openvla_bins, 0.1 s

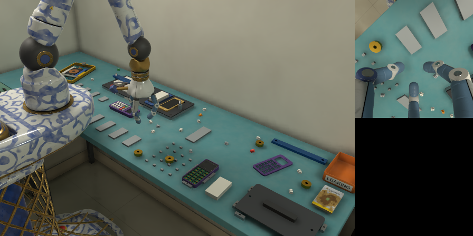R -127 -7 1213, -3 85 53, 30 -49 82, 38, tips 0 -27 146, 23 13 146, -24 14 146. Base. Camera 1516, 2 -86 -51

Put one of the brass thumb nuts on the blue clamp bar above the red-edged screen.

127 141 115 128 124 125 68 128 128 128 128 128 128 128 128 128 128 128 128
